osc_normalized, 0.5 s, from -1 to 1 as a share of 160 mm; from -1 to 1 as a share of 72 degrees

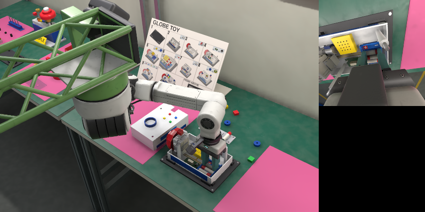R 660 -39 37, 0 0 -100, 16 -99 0, 32. Base. Camera 25 -686 1068, 43 64 -64, 78 -62 -8

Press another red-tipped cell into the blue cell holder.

[0.036, 0.054, 0.306, 0.004, 0.002, -0.109, -0.33, 0.000, 0.000, 0.000]
